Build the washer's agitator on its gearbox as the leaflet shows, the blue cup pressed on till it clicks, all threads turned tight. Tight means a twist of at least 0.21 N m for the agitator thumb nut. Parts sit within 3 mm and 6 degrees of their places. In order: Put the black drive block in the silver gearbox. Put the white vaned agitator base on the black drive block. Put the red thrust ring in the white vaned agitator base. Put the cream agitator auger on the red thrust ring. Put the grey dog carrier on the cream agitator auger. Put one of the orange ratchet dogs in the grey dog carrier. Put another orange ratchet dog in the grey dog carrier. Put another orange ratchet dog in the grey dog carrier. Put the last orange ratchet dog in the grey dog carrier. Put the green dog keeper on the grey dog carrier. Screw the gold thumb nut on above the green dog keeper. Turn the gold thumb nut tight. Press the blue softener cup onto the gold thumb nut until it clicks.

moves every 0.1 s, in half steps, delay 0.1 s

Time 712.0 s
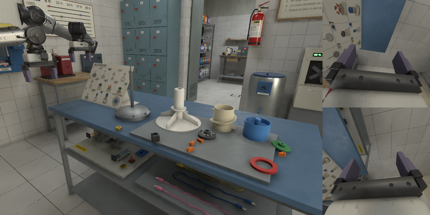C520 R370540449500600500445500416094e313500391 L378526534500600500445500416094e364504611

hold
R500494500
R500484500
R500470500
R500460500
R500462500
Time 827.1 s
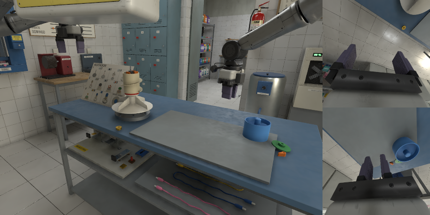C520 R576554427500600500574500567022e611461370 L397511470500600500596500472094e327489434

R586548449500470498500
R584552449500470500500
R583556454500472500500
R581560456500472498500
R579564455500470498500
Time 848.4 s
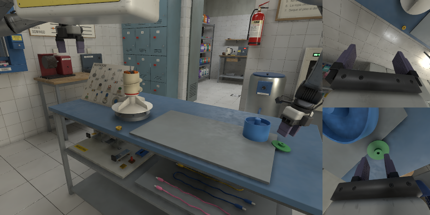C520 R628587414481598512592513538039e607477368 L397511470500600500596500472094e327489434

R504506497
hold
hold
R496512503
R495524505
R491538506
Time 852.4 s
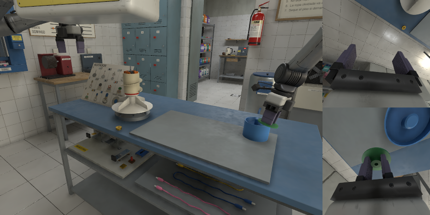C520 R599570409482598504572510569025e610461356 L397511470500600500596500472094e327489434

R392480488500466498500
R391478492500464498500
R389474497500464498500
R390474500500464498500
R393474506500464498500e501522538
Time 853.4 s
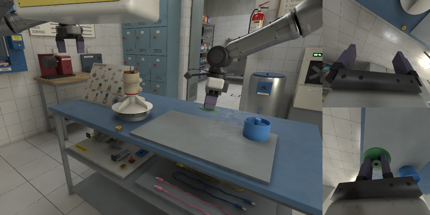C520 R541555412488599494514507599025e608474374 L397511470500600500596500472094e327489434

R403472535502464498500e470550608
R405472538502462498500
R410470541502462498500
R415472547502464498500
R418472550502464498500
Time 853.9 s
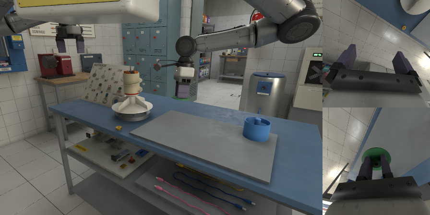C520 R516548423493599493479506598025e597485404 L397511470500600500596500472094e327489434

R421472556502464500500
R424472559502464500500
R427474565502464500500
R428472571504464499500
R431472574504464499500
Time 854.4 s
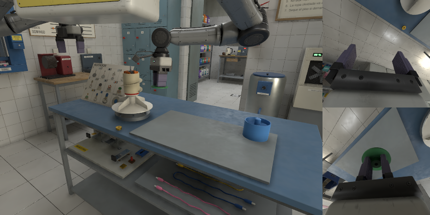C520 R496540439497600493448504585025e578486431 L397511470500600500596500472094e327489434

R433472578504464499500
R434472582504464499500
R437472585504464499500
R439472589504464499500
R444472592504464501500
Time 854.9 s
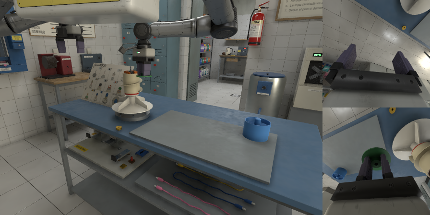C520 R478533462500600495422503563025e558478448 L397511470500600500596500472094e327489434

R449474595504464501500
R451476597504464501500
R454480598504464501500
R458484600504466501500
R463486593504470499500
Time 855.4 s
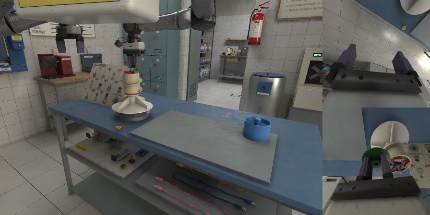C520 R465527488500600498406501534025e540471458 L397511470500600500596500472094e327489434

R470488579504474499500
R479492559502480502500
R486498543502486502500
R490504532502490502500
R490506524502492500500e476494504
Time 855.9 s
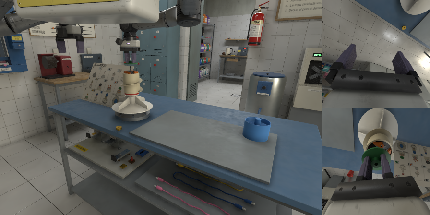C520 R459525503500600499401500517025e528469460 L397511470500600500596500472094e327489434

R494506513
R499502504500498500500
hold
hold
hold
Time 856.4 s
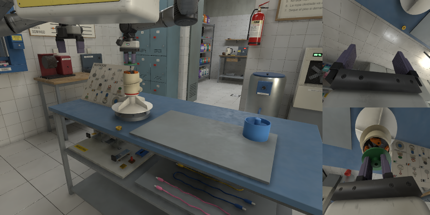C520 R459526505500600500401500514025e526468461 L397511470500600500596500472094e327489434

R500504500
R500510500
R500512498
R500510498502500500500
R502510500
R502510500
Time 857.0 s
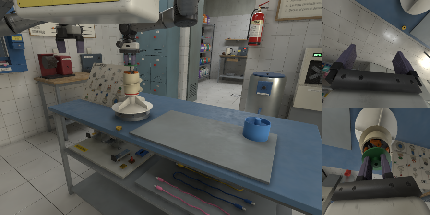C520 R459528505500600500401500514025e526470460 L397511470500600500596500472094e327489434

R500510500
R500510500
R500512500
R500512500
R500512500
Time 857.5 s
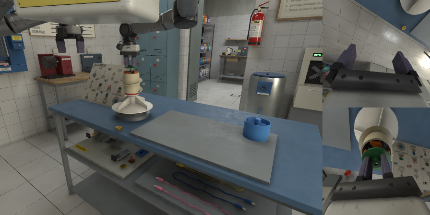C520 R459531505500600500401500514025e526471460 L397511470500600500596500472094e327489434

R500510500
R500510500
R500510500
R500510500
R500508500
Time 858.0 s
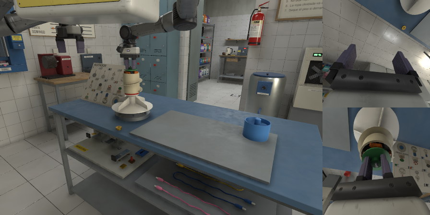C520 R459534505500600500401500514025e525473460 L397511470500600500596500472094e327489434

R500506500
R500502500500500500512
hold
hold
hold
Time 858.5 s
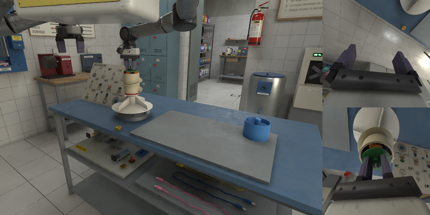C520 R459535505500600500401500514032e525473460 L397511470500600500596500472094e327489434

hold
hold
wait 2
R500484500
R500466500
R499454494500496500500
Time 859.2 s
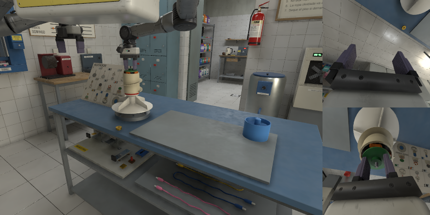C520 R459532505500600500401500514037e526472460 L397511470500600500596500472094e327489434

R497456484500492500505
R496470466500484500500
R491486453500478500500e518488501
R491506443498472500500e516498499
R490522435498470500500
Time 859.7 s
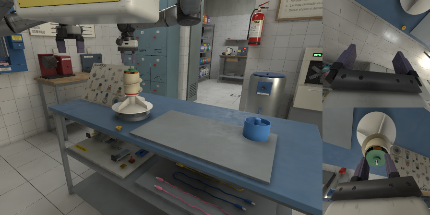C520 R457525495500600500400500498042e530468460 L397511470500600500596500472094e327489434

R486544427500466500500
R485564423500464500500
R488578427498464500500
R489586431498464500500
R490592439500466500500
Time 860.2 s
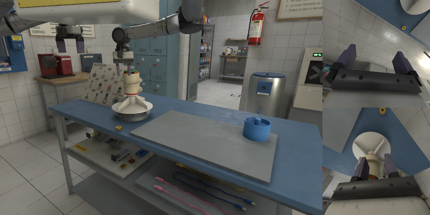C520 R454543476500600500406500466042e531478457 L397511470500600500596500472094e327489434

R489596443500468500500
R490598447500468500500
R491598453500470500500
R492600457500470500500
R492600459500472500500e473546477
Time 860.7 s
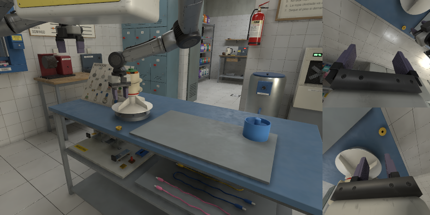C520 R451570462500600500420500440042e526492452 L397511470500600500596500472094e327489434

R495594462500474500500e473542477
R496582466500478500500e475540476
R497560476500484500500e482530481
R497540484500490502500
R497518494500494502500
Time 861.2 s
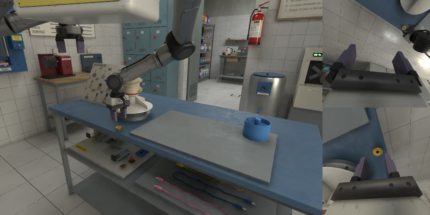C520 R450589454500600500432500426042e520502446 L397511470500600500596500472094e327489434

hold
R500500500
hold
hold
R500512500
R498524502502502498500
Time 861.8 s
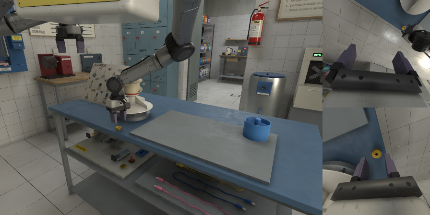C520 R450591454500600500433499426042e520503446 L397511470500600500596500472094e327489434

R496536501
R496542501
R500538500
R500528500
R500516500
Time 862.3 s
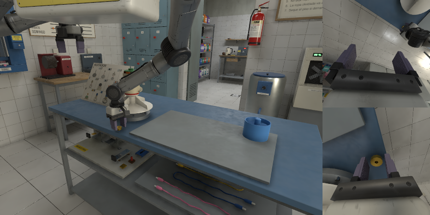C520 R450600454501600500433500426042e515508442 L397511470500600500596500472094e327489434

hold
hold
R500498500500500500484
R500500500
hold
hold
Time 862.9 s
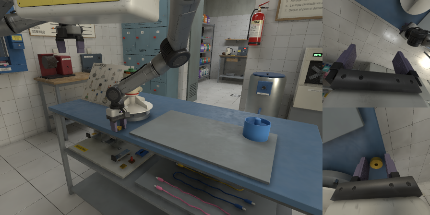C520 R450601454501600500433501426036e515508441 L397511470500600500596500472094e327489434

hold
hold
R500500500500500500494
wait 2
R500482500
R500464502500502500500
R502442512500504500500
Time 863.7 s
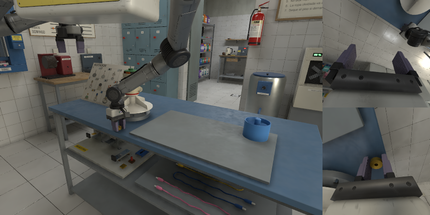C520 R449598454501600500433501426029e517506443 L397511470500600500596500472094e327489434

R503424518500506500500
R505408528500510500500
R506400531498512500500
R507394535498514500500
R507394537500514500500
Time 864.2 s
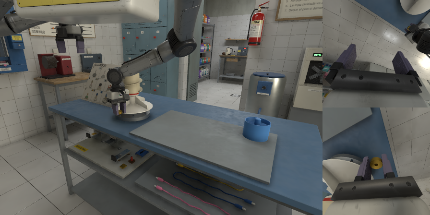C520 R451575460500600500427500432029e525493451 L397511470500600500596500472094e327489434

R508396541500514500500e520436531
R508398543500514500500
R509398547500516500500
R509400549500516500500
R508404553500516498500
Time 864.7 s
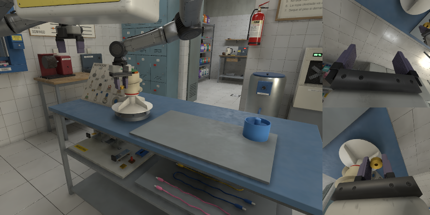C520 R453547472500600500418500443029e531477458 L397511470500600500596500472094e327489434

R509408559500518498500
R511416567500520500500
R514432573500520500500
R515458577500520500500
R513480577500518500500
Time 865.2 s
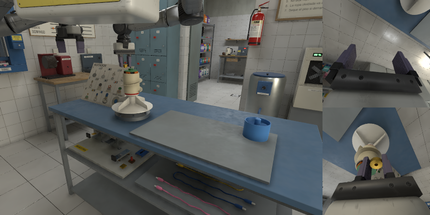C520 R456526490501600500409500458029e531466461 L397511470500600500596500472094e327489434

R512496563500514500500
R509504547500510500500
R507510535502508500500
R505512526502506500500
R503510514
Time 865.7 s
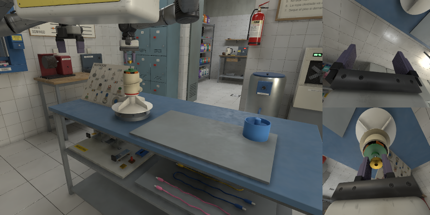C520 R459525504501600500405501469029e527466461 L397511470500600500596500472094e327489434

R501504504
Re498490502
hold
hold
hold
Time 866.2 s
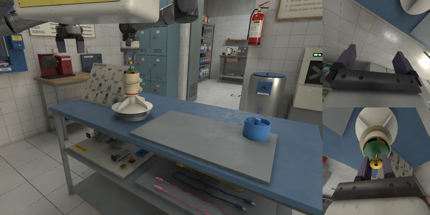C520 R459526505501600500405501469029e526465461 L397511470500600500596500472094e327489434

R500504500
R500508502
R498510502
R498510500
R500508500
